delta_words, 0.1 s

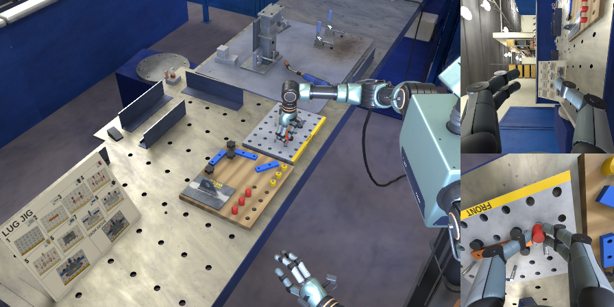R 205 1225 1449, -1 100 1, -73 0 -69, 14, tips 0 -16 145, 12 15 146, -12 16 146. L 107 1027 682, -63 -2 77, -5 100 -2, 55, tips 0 37 145, 12 -35 146, -12 -35 146. Base. Camera 1283, -2 67 74, 100 3 0

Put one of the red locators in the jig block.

R down 5 close 14t500515494i500489496m500488495 L right 0 open 1i500500500m500500500 B500500500
